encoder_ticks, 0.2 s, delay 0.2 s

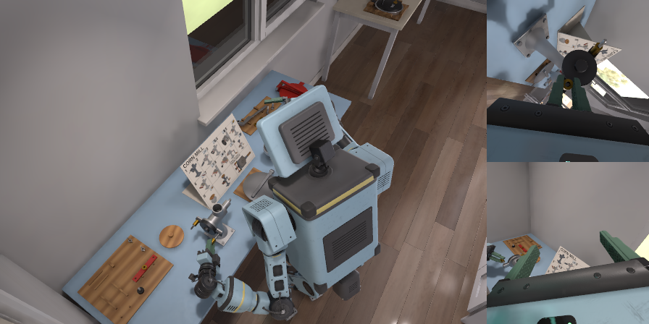R joints 98 16 -29 131 -120 75 10, 390 21 553, 46 89 -7, 82 -39 41, 110. L joints -16 7 75 130 -66 90 53, 200 435 171, 80 -53 -30, 46 20 86, 16. Torso joints 441. Base. Camera -404 634 1561, 52 -32 -80, -54 -84 -1
3159,2227,1721,3537,678,2902,2162,110,1869,2129,2898,3525,1302,3068,2650,16,441,0,0,2048

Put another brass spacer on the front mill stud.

3160,2227,1720,3537,678,2902,2162,110,1872,2099,2867,3582,1273,3042,2671,0,441,0,0,2048
